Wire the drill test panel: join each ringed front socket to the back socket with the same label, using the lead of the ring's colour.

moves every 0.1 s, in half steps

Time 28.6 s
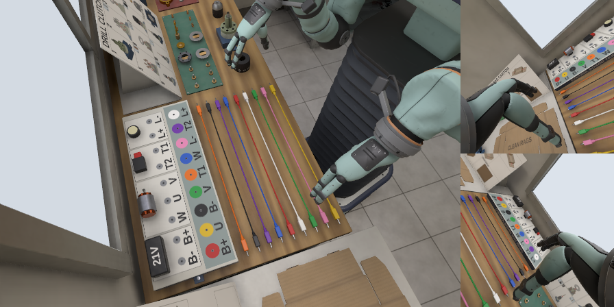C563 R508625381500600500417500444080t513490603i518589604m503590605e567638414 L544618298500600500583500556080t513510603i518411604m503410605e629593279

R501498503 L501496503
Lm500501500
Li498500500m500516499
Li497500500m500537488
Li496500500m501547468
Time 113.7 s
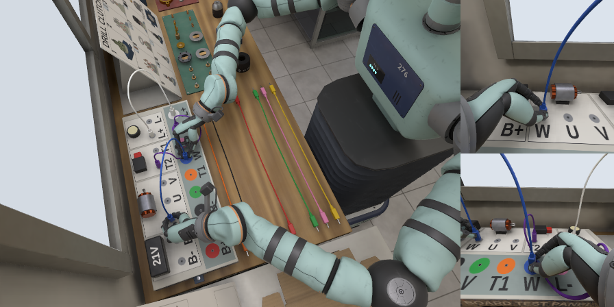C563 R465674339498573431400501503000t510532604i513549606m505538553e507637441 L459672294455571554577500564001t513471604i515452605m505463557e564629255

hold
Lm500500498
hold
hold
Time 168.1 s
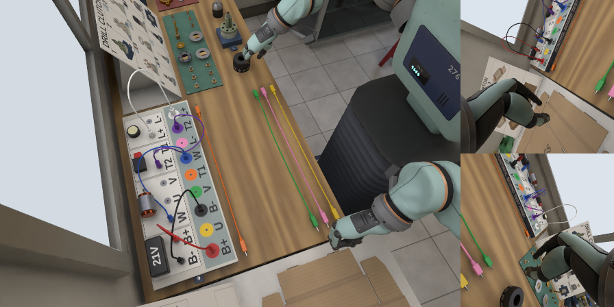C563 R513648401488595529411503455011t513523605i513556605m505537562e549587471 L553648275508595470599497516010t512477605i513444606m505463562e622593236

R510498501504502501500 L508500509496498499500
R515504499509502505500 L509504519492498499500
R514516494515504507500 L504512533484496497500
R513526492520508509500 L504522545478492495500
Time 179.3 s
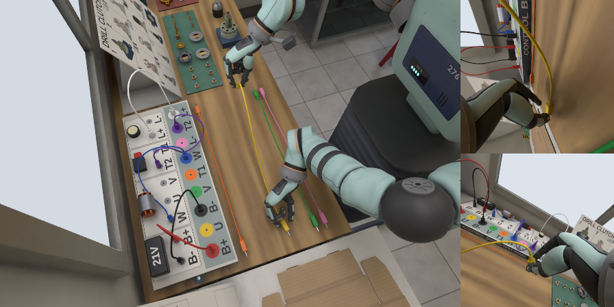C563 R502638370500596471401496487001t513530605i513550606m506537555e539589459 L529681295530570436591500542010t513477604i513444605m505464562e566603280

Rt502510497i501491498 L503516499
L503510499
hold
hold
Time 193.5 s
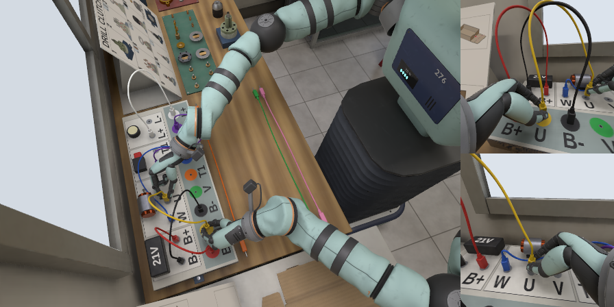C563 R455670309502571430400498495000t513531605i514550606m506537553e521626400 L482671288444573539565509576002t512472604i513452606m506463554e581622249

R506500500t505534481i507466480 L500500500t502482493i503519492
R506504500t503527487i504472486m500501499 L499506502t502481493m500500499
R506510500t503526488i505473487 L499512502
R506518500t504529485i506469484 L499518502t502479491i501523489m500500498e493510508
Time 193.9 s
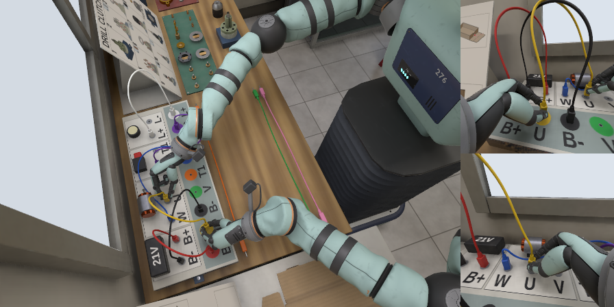C563 R455671309502571430400498495000t512532605i514550606m506538552e522627399 L482672289444573539565509576001t513471604i517452606m506463554e581623249

R504522499t505532482i507467480 L499524502t503475489i502526486
R504526501t506535479i508464477 L499526502t503472486i503529483
R504526499t505536478i508462475 L499528502t503470484i505533480
R505516497t504534479 L499514504t504467481i507535477e501524504
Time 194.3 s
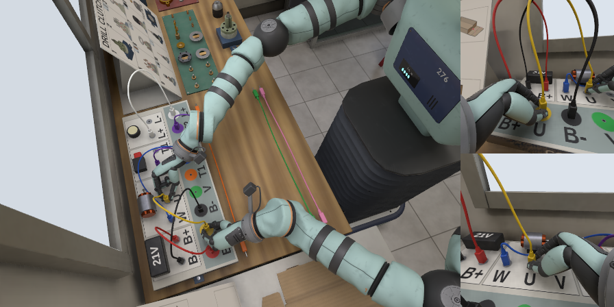C563 R455674309502571430400497495000t514533604i513551606m506538552e523628398 L482675289443573539564510576000t514469604i514452606m506463553e580624250

R504502499 L501504503t504466480i507537475e504520501
R504498499 L501500503
R504494499 L501496503
L501496503
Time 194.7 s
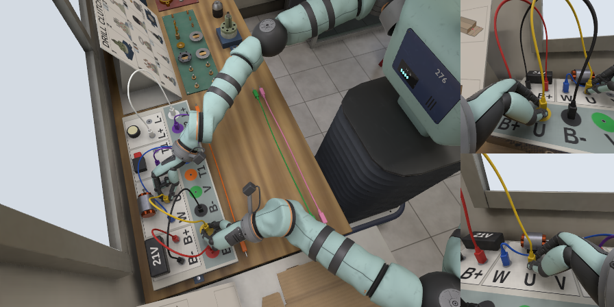C563 R455674309502571430400498495000t514533604i513551606m506538552e522628398 L482675289444573539564509576000t514469604i514452606m506463553e581626250

hold
hold
hold
R506496502 Lt503471486i506532482
Lt503474488i505529485
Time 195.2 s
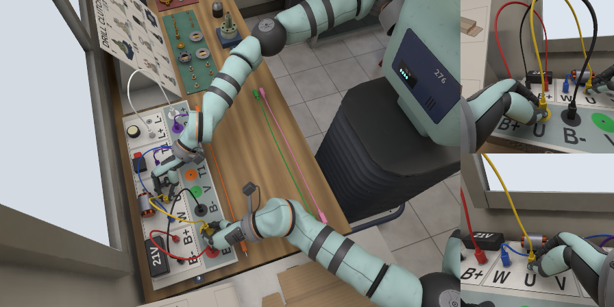C563 R455674309502572430400498495000t513533604i513551606m506538552e522628399 L482675289444573539564509576000t513469604i514451606m506463553e582626250

Lt501487495i502515493m500500503
Lt500502499i500499498m499501508
Lt500508500i500493499m499500506
Lt500508501i500493500m500500504
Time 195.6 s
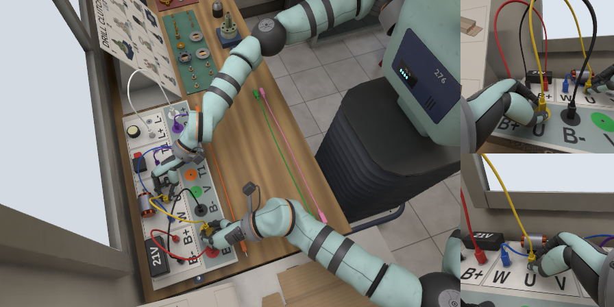C563 R455674309502571430400498495000t513533604i513551606m506538552e522628399 L482675289444573539564509576005t513473604i513447605m505463559e581626250

Lt500507501i500494500m500500503
Lt500503501i500498500m500500504
Lm500500505
Lt500499500m500499504
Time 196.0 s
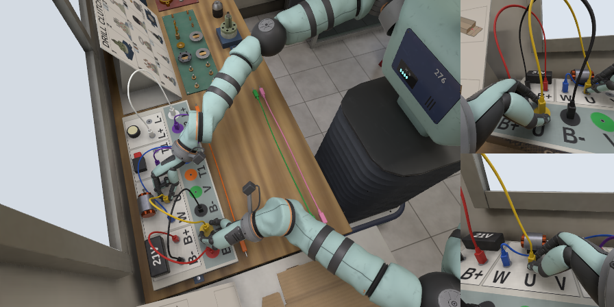C563 R455674309502571430400498495000t513533604i513550606m506538552e522628399 L482675289444573539564509576012t513478605i513443605m505464563e581626250

Li499501500m500499503
L503490499497502495500
Rt504529485i507466481 L501480496492506487500
Rt503522490i505473487m500500499 L501472498488510479500
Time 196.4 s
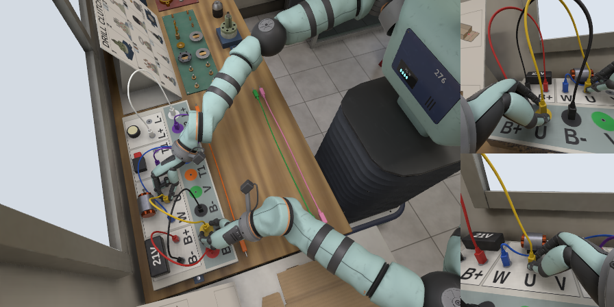C563 R455674309502572430400498495000t513533604i513550606m506538552e522628399 L482673288450578537567508574011t513477605i512444605m505463565e580623250

Rt503520491i505475488 L502470501485514474500
Rt503524489i505471486 L502472501483514474500m500500499
Rt504528486i507468483m500500501 L499476502483512474500m500500498
Rt504531483i507465480 L499482504486510477500
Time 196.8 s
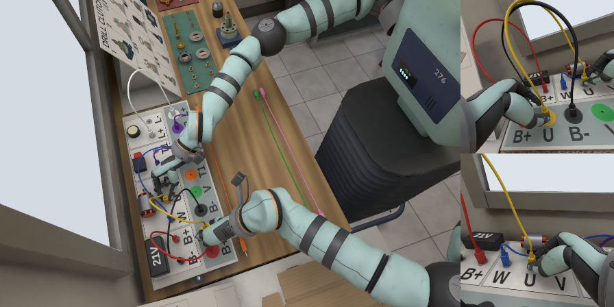C563 R455674309502571430400498495000t513533604i513550606m506538552e522628399 L482668288470590531575502566011t513477605i512444605m505463564e576612252

Rt505534480i508463477 L499486504492508485500m500500498
Rt505535478i509461475 L501490504496506492500
hold
hold
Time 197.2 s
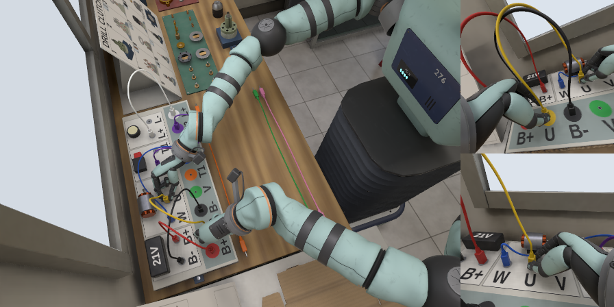C563 R455674309502571430400498495000t513533604i513551606m506538553e522628399 L482667289476593529577500563011t513477605i512445605m505463563e574609254

hold
hold
hold
Rt504529485i507466481
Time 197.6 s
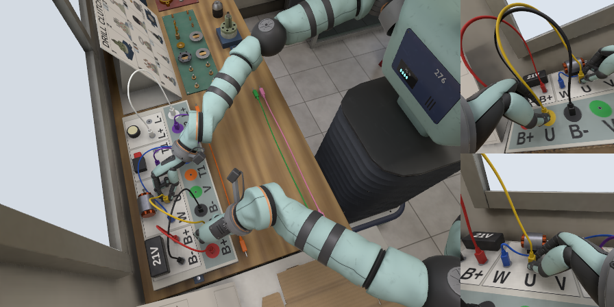C563 R455674309502571430400498495000t513533604i513551606m506538553e522628399 L482667289476592529577500563011t513477605i512445605m505463562e574609254

Rt503522490i505473487m500500499 L502498501
Rt502517493i504478491 L503500499
Rt502519492i504476490
Rt503523489i505473487
Rt504526487i506469484m500500501
Rt504529484i507466481
Rt504528486i507468483 Lt500497500i500502500
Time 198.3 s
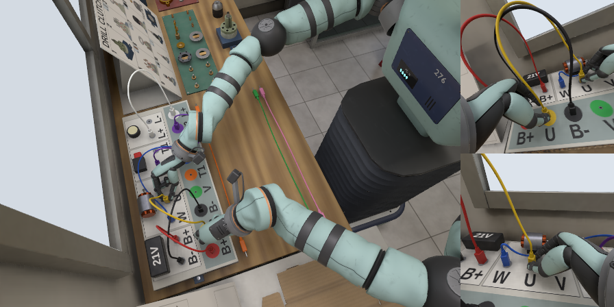C563 R455674309502571430400498495000t513533604i513551606m506538552e522628399 L482667288476592529577500563011t513477605i512445605m505463562e574610254

Rt504524489i506471486 L499496502t500495500i501504500
Rt503521491i505474488 L499498504t500495500i501504500
Rt504524489i506471486 L499498504498500499500t500495500i501504500
Rt504528486i507468483 L497498501t500495500i500504500
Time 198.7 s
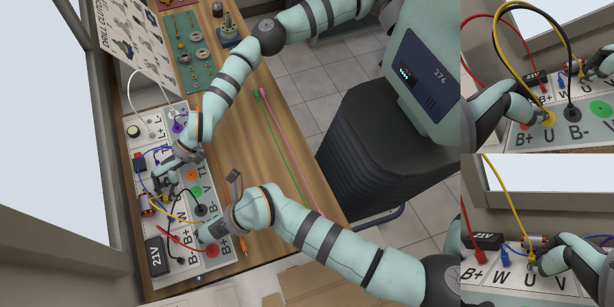C563 R455674309502571430400498495000t513532604i513551606m506538553e522628399 L481668289476593529577500563003t513472605i513449605m505463562e574610255

Rt505531483i508465480 L499498502t500495500i500504500
Rt505534480i508463477 Lt500495500i500504500
Rt505531483i508465480 Lt500499500i501505500
Rt505533480i508463477 Lt500496498i500504498
